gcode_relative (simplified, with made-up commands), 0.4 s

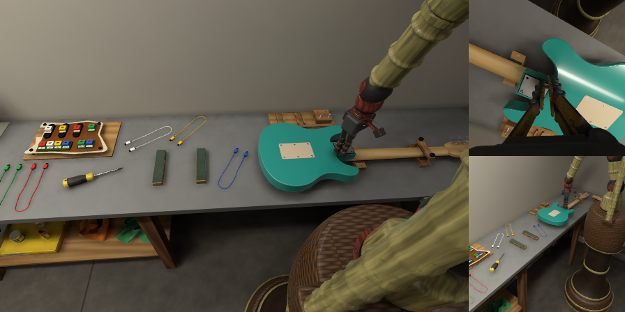R 498 -104 100, 0 0 -100, -47 88 0, 7. Base. Camera -89 362 832, 62 -7 -78, -7 -100 3

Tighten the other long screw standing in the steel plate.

G91 G1 X-0.3 Y5.6 Z-0.1 A-0.2 B-0.1 C-50.1 S0.4
